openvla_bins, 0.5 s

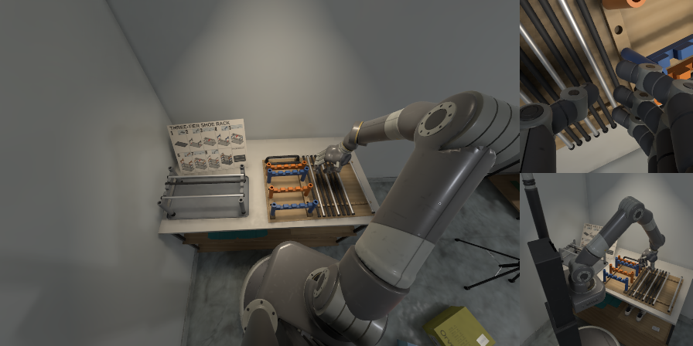R 329 -23 904, -22 46 86, -90 -43 0, 15, tips 0 -21 176, 30 18 178, 0 18 178, -30 18 178. Base. Head 24 57. Camera 912, 0 -55 -83

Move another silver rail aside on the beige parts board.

212 145 169 130 84 84 26 128 128 128 128 128 128 128 128 128 128 128 128 128 128 128 128 128
